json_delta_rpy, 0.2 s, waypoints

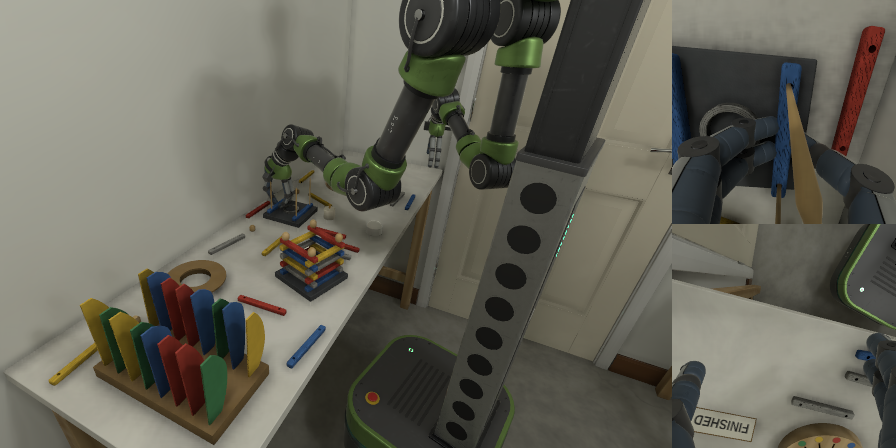R 345 -451 902, 0 0 -100, -54 84 0, 126, tips 0 -75 145, 12 75 147, -12 74 147. L 610 100 816, 0 0 -100, 97 24 0, 8, tips 0 13 145, 12 -12 146, -12 -12 146. Base. Camera -204 877 1381, 52 -70 -50, -78 -62 5

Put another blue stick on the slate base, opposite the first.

{"right": {"position": {"x": 0.1, "y": -0.1, "z": -0.1}, "thumb": {"thumb_x": 0.0, "thumb_y": 0.1, "thumb_z": 0.1}, "index": {"index_x": 0.0, "index_y": -0.1, "index_z": 0.1}, "middle": {"middle_x": 0.0, "middle_y": -0.6, "middle_z": 0.2}}, "left": {"position": {"x": 0.1, "y": -0.9, "z": -1.9}, "rotation": {"roll": -0.1, "pitch": -0.1, "yaw": 0.0}, "grip": 0.00, "thumb": {"thumb_x": 0.0, "thumb_y": -17.7, "thumb_z": -7.6}, "index": {"index_x": 0.0, "index_y": 17.3, "index_z": -7.9}, "middle": {"middle_x": 0.0, "middle_y": 16.3, "middle_z": -7.5}}, "base": {"forward": 0.1, "left": 0.0, "turn_left": 0.0}}
